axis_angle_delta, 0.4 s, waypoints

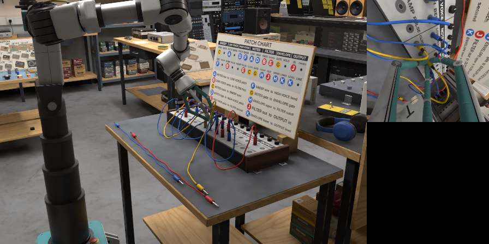R 602 -161 116, 46 -42 -78, 57 -54 62, 9, tips 0 -8 198, 12 5 199, -10 4 199. Base. Camera -19 -1448 607, 34 88 -34, 93 -37 -2

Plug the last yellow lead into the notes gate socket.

position: -0.1 -0.1 -0.8; gripper: 0.0; thumb: 0.0 0.3 -0.1; index: -1.0 -0.3 -0.3; middle: 1.0 -0.3 -0.3
